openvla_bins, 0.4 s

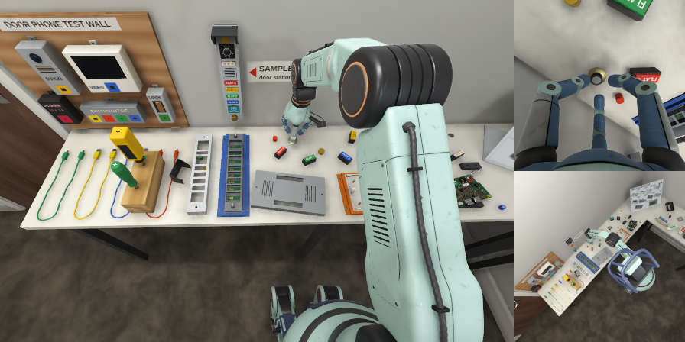R 134 -136 828, 0 51 86, -96 24 -15, 32, tips 0 -24 147, 20 12 146, -21 12 147. Base. Camera 682, 0 -52 -85

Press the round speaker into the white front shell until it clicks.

130 129 134 128 128 128 56 128 128 128 128 128 128 128 128 128 128 128 128
